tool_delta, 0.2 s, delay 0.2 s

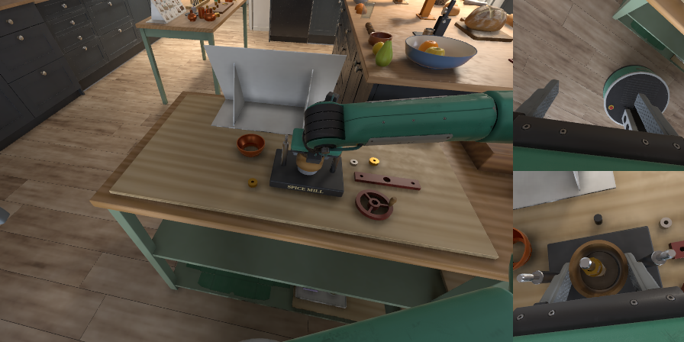R 149 426 478, 12 82 57, 98 0 -20, 73. L -489 335 205, 0 100 0, 98 0 21, 110. Base. Camera 526, 0 72 69, 100 0 0

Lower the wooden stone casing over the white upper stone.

R487501518500500500490 L500500500500500500500 B500500500
